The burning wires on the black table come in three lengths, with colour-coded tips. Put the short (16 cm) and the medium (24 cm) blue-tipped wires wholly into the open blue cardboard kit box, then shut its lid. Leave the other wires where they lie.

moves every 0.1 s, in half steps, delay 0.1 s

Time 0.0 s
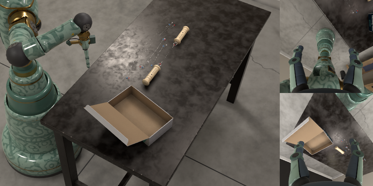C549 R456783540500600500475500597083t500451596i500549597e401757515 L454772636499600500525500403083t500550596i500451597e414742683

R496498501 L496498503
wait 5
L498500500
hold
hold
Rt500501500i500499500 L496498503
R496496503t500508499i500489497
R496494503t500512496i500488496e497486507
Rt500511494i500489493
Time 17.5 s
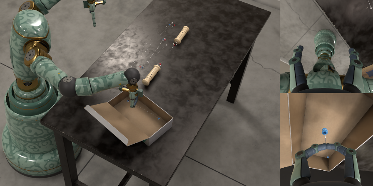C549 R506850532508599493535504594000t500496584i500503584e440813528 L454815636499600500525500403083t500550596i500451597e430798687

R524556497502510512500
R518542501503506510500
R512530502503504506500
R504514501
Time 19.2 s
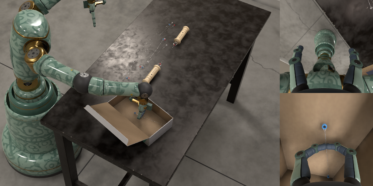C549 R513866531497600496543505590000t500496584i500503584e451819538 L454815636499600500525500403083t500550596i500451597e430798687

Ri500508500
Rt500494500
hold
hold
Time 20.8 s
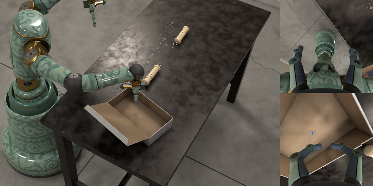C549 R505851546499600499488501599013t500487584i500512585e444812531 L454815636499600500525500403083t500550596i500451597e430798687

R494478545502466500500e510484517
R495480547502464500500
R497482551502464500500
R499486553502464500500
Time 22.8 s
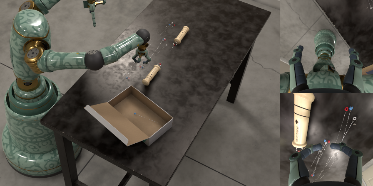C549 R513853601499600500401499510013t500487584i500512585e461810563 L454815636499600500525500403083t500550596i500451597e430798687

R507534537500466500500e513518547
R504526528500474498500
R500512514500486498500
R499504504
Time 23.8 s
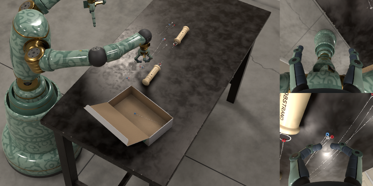C549 R515860608500600500401500487013t500487584i500512585e463814572 L454815636499600500525500403083t500550596i500451597e430798687

R496524484
R496524486
R495520493
R495516497
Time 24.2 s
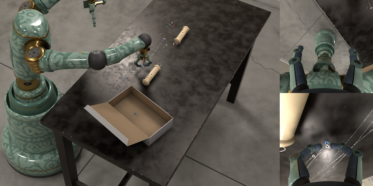C549 R515865606500600500401500488013t500487584i500512585e463816569 L454815636499600500525500403083t500550596i500451597e430798687

R496510501
R497506507
R495502509
R495500507
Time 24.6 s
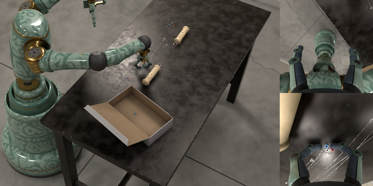C549 R515867606500600500401500488013t500488584i500512584e463818569 L454815636499600500525500403083t500550596i500451597e430798687

R497500505
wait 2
Rt500500501i500501501
hold
Rt500505501i500496501
hold
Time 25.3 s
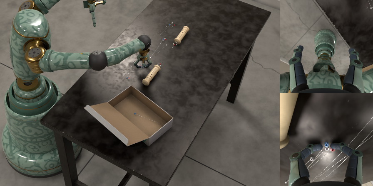C549 R515867607500600500401500488013t500488584i500512584e463818570 L454815636499600500525500403083t500550596i500451597e430798687

Rt500504500i500495500
Rt500503500i500495500
Rt500501500i500495500
Rt500500499i500497498
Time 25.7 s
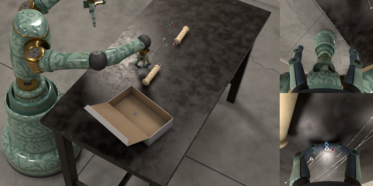C549 R515867607500600500401500488004t500493584i500508585e463818570 L454815636499600500525500403083t500550596i500451597e430798687

Rt500501498i500496497
hold
R493498495t500502499i500496499
R490496485
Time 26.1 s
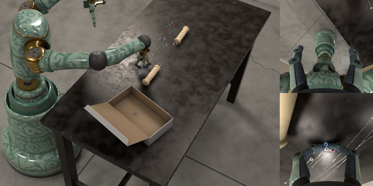C549 R515867607500600500401500488003t500492583i500507584e463818570 L454815636499600500525500403083t500550596i500451597e430798687

R484494472
R477496463i500497498
R477498465i500497498
R485498478
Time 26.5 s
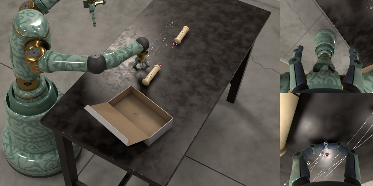C549 R512867602500600500401500488003t500492584i500506585e462817562 L454815636499600500525500403083t500550596i500451597e430798687

R492498489
hold
hold
hold
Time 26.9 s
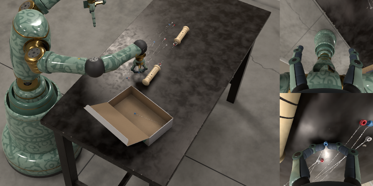C549 R510867598500600500401500488003t500492584i500506585e461817559 L454815636499600500525500403083t500550596i500451597e430798687

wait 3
R498498500
hold
hold
R498494500500510500500t500502500
R498490502500520500500t500501500i500499500e501492510
R499488506500528500500t500499500i500501500
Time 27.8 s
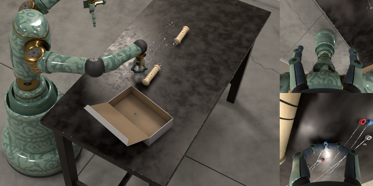C549 R510866598500600500400499493003t500492584i500506585e461817559 L454815636499600500525500403083t500550596i500451597e430798687

R501488508500532500500t500496500i500506500
R503492510500534500500
R504494514500534500500
R506498513498534500500
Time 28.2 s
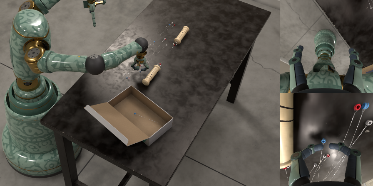C549 R511865600499600500401499517010t500489584i500510584e461815561 L454815636499600500525500403083t500550596i500451597e430798687

R506502513498534500500
R504506512500534500500
R501506510500530498500
R499508506500520498500
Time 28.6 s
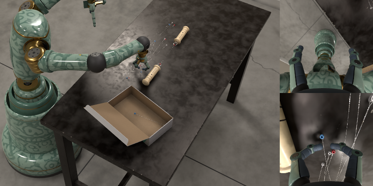C549 R513866603499600500409499541012t500489584i500511584e462816565 L454815636499600500525500403083t500550596i500451597e430798687

R498508502500510500500
R498504500
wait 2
Rt500505500i500495500
hold
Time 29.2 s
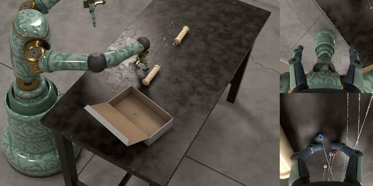C549 R513867603499600499412500547012t500489584i500511584e463817566 L454815636499600500525500403083t500550596i500451597e430798687

hold
Rt500503500i500495500
Rt500503501
Ri500496501
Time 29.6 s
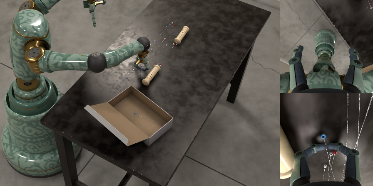C549 R513867603499600499412500547002t500494584i500506584e463817566 L454815636499600500525500403083t500550596i500451597e430798687

Rt500503500i500496500
Rt500501499i500497498
Rt500502498i500495496
hold
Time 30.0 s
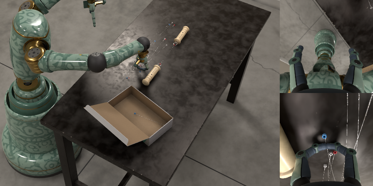C549 R513867603499600499412500547000t500496584i500504585e463817566 L454815636499600500525500403083t500550596i500451597e430798687

R498496500t500503498i500494496
R498488500e499492508
R496480501
R496472499
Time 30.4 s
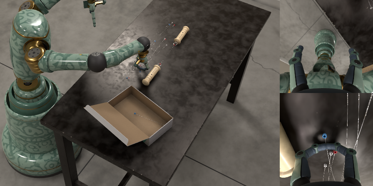C549 R513866603499600500412499547000t500496584i500503584e463816566 L454815636499600500525500403083t500550596i500451597e430798687

R497464496
R497454494
R497442490
R498428484
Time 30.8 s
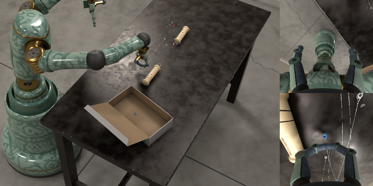C549 R513859603499600500412500547000t500496584i500503584e462813566 L454815636499600500525500403083t500550596i500451597e430798687

R497420482
R496420484e489466510
R496440488
R497472494
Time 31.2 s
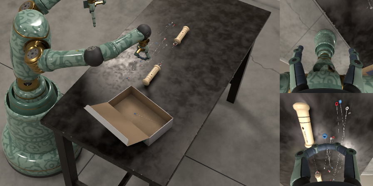C549 R513843599499600500412500547000t500496584i500503584e460806565 L454815636499600500525500403083t500550596i500451597e430798687

hold
hold
hold
R485488480501514496500
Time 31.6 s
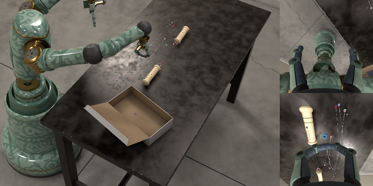C549 R513840599499600499412500547000t500496584i500503584e459804566 L454815636499600500525500403083t500550596i500451597e430798687

R476480457503528490500
R472476447505534489500
R473478449505536489500
R473478451503534490500
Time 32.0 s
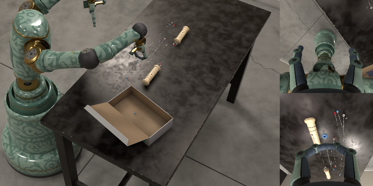C549 R510836591505600501421503561000t500496584i500503584e455802555 L454815636500600500525500403083t500550596i500451597e430798687

R473478451503534490500
R473478451503534492500e469496454
R473480451503534492500e468494458
R473482451503536492500
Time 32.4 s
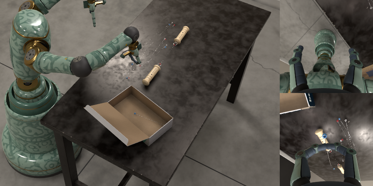C549 R504832580513599501440507580000t500496584i500503584e448801543 L454815636499600500525500403083t500550596i500451597e430798687

R475482451503536492500
R475484453503534492500
R475486453503534492500
R475488453501536492500
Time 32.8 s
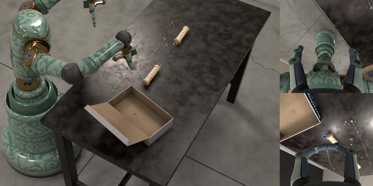C549 R499829569519598499464508593000t500496584i500503584e441802534 L454815636499600500525500403083t500550596i500451597e430798687

R475490453501536494500
R477492453501536496500
R479496454501536496500
R480502456501534496500
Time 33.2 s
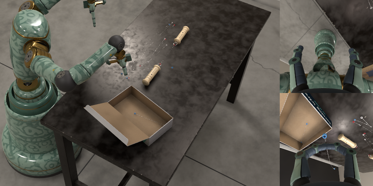C549 R495827559523597495490508599000t500496584i500503584e435805527 L454815636499600500525500403083t500550596i500451597e430798687

R480506456504534497500
R480512458502536502500
R482518462503536504500
R487530466503536506500
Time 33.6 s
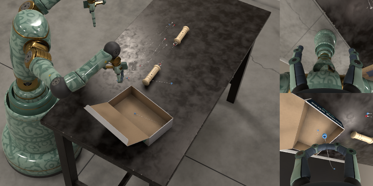C549 R491828549522597490517506598000t500496584i500503584e431810522 L454815636499600500525500403083t500550596i500451597e430798687

R490542469503534510500
R492556475504532514500
R496570484505530518500
R501582494505524521500
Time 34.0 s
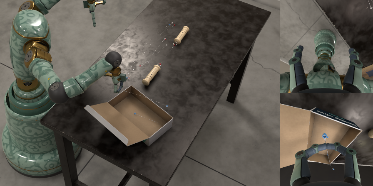C549 R489838542513599488541505591000t500496584i500503584e429815520 L454815636499600500525500403083t500550596i500451597e430798687

R507586503505520523500
R507574509505514520500
R506558511504508516500t500503499i500493495
R503544510504504512500
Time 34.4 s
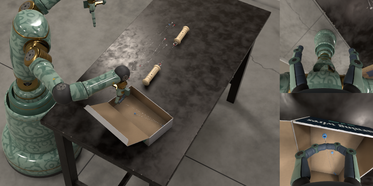C549 R490857542493599492554510583000t500496584i500503584e434817522 L454815636499600500525500403083t500550596i500451597e430798687

R503532508501504510500
R501516506
hold
hold
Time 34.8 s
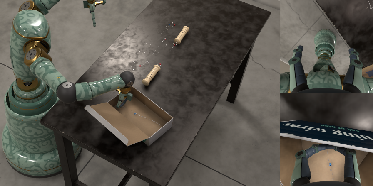C549 R491863543487599493556513582000t500496584i500503585e437818524 L454815636499600500525500403083t500550596i500451597e430798687

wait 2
Rt500502499i500495496
Rt500501500i500498499
Rt500499500i500501500
Rt500496500i500503500
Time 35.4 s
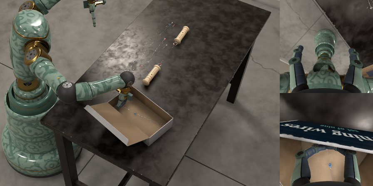C549 R491863543488599493556513582000t500496584i500503585e437818524 L454815636499600500525500403083t500550596i500451597e430798687

Rt500494500i500506500
Rt500493500i500508500
hold
hold
